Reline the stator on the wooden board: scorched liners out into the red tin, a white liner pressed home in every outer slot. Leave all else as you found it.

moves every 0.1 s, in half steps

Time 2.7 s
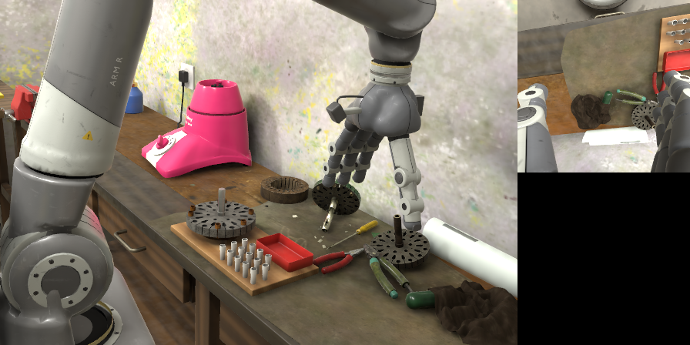C521 R552593466500600500458500591152t500408676i530590678m500590678r470590678e469500419

hold
Ri500503499r500503499
Ri500513494r500513494
Ri500520490r500520490
Ri500527483r500527483
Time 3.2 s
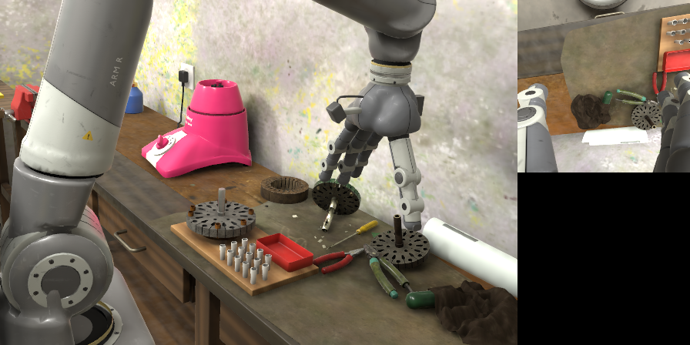C521 R552593466500600500458500591152t500408676i530606671m500590678r470606671e469500419

Ri500521485r500521485
Ri500514489r500514489
Ri500507494r500507494
hold
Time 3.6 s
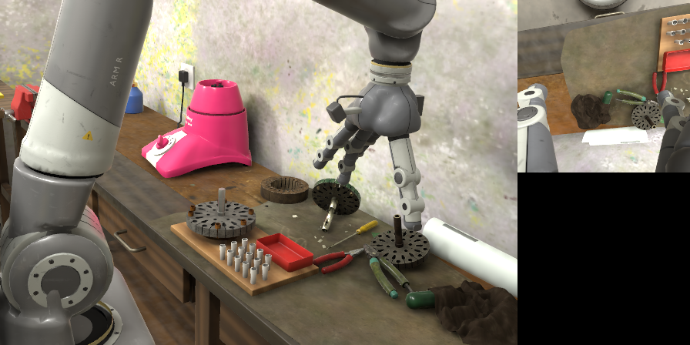C521 R552593466500600500458500591152t500407676i530624658m500590678r470624658e469500419

Rt500501500m500499500
R489500513t500509500m500491500
R472500537500498500500t500512500m500488500
R452500563500494500500t500511499m500489499
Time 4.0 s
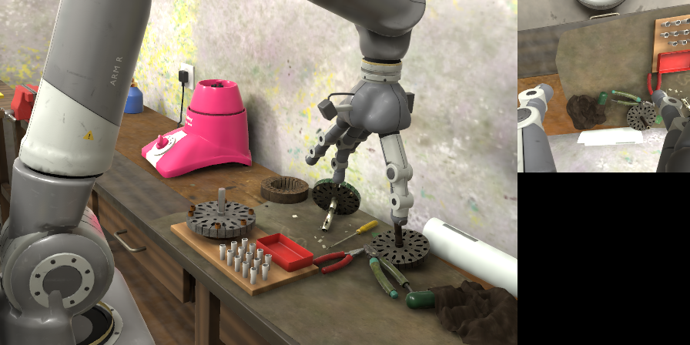C521 R548593472500600500457500590139t500417676i530624657m500579679r470624657e468500419

R438500581500492500500t500509499m500490499
R429500590500492500500t500507500m500489500
R427502592500492500500t500507500m500488500
R427504594500492500500t500507500m500488500
